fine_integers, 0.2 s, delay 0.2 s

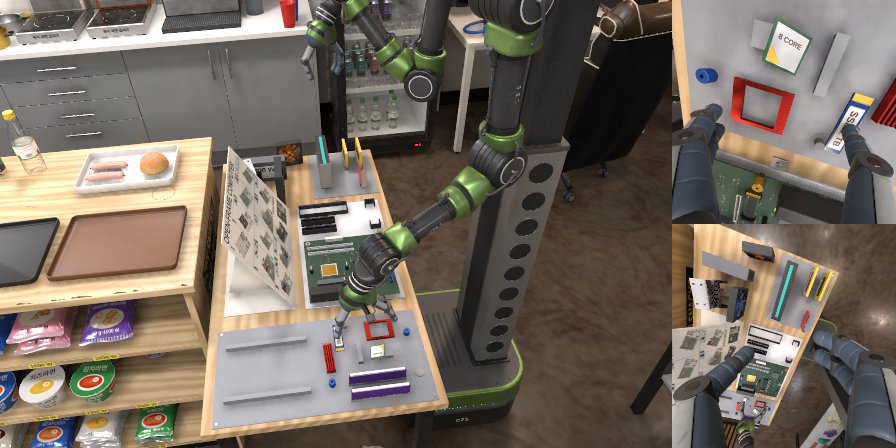R 392 -316 405, 0 0 -100, -91 -41 0, 65, tips 0 -42 145, 12 40 146, -12 40 146. L 369 336 28, -15 -3 -99, 97 18 -15, 126, tips 0 74 146, 12 -74 147, -12 -74 146. Base. Camera 487 1142 1068, -6 -75 -65, -99 11 -4
39199,-31609,40545,26355,-17098,3,6521,0,-4193,14536,1151,4039,14647,-1151,4039,14647,36894,33574,2816,-19504,-23361,1828,12610,0,7449,14574,1151,-7415,14653,-1152,-7391,14623,0,0,0

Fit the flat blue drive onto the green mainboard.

39213,-31591,40542,26357,-17099,14,6543,0,-4238,14509,1152,4073,14650,-1151,4073,14650,36794,33616,4827,-19487,-23320,1906,12610,0,7488,14503,1151,-7371,14609,-1152,-7397,14618,3,16,3
